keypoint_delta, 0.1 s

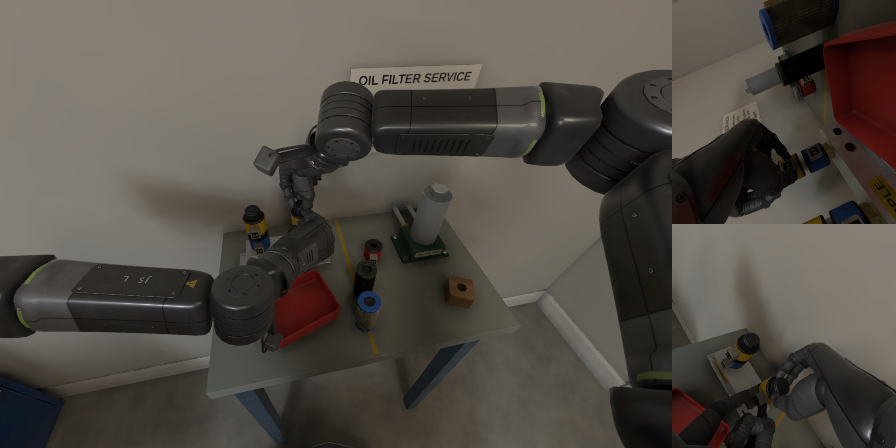R -58 343 397, 1 100 0, -61 1 79, 18, tips 16 30 124, 23 64 125, 4 63 125, -10 43 56, -22 42 51. L -51 375 366, -26 31 91, -96 0 -27, 6, tips 16 -29 125, 18 -55 124, 7 -45 62, -10 -43 56, -22 -42 51. Base. Head -12 38. Camera 1304, 2 70 71, 100 -3 0

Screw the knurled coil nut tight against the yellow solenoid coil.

R500500500491500512507500487t511534484i498483494m501484493r500500500l501500500 L502501499507500502495500499t505469488i501514494m500500500r500500500l500500500 B500500500
